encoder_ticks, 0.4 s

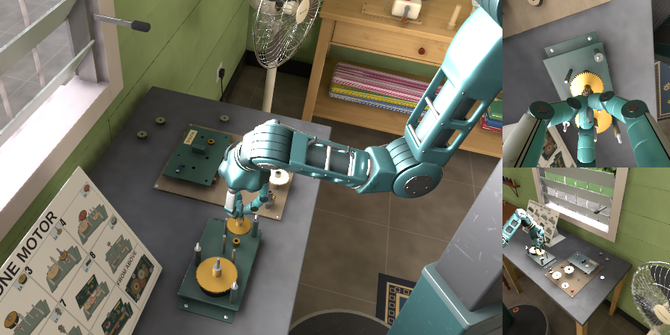R joints -73 2 108 -36 -91 -119, 242 318 141, 0 0 -100, -99 -10 0, 1, tips 0 -6 152, 9 5 152, -9 5 152. Torso joints 811. Base. Camera -334 617 892, 63 -34 -70, -40 -91 9
1220,2069,3279,1636,1017,690,1,0,-6,152,9,5,152,-9,5,152,811,0,0,2048

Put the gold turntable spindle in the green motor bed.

1239,2078,3271,1663,1020,670,7,0,8,144,-12,-5,138,13,-6,137,811,0,0,2048
